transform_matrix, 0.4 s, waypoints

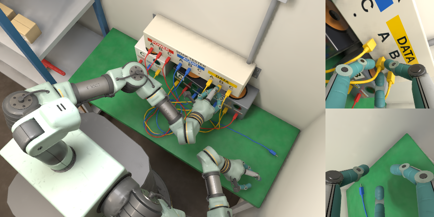R 432 -431 69, 33 -75 -57, -23 52 -82, 44, tips 0 -30 147, 26 15 146, -26 15 146. L 585 -115 218, 96 10 -27, 27 2 96, 20, tips 0 18 147, 16 -9 147, -16 -9 147. Base. Camera 60 -323 1372, 27 26 -93, 63 -77 -3
right matrix: -0.914 -0.233 0.332 0.432 -0.406 0.525 -0.748 -0.431 0.000 -0.819 -0.574 0.069; gripper: 0.044; thumb: 0.000 -0.030 0.147; index: 0.026 0.015 0.146; middle: -0.026 0.015 0.146
left matrix: -0.107 0.266 0.958 0.585 0.994 0.024 0.105 -0.115 0.005 0.964 -0.267 0.218; gripper: 0.020; thumb: 0.000 0.018 0.147; index: 0.016 -0.009 0.147; middle: -0.016 -0.009 0.147
base: 0.000 0.000 0.000

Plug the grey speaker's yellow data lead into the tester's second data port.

right index: 0.027 0.015 0.146
left matrix: -0.107 0.266 0.958 0.587 0.994 0.024 0.105 -0.114 0.005 0.964 -0.267 0.217; gripper: 0.000; thumb: 0.000 0.009 0.147; index: 0.008 -0.005 0.147; middle: -0.013 -0.008 0.147
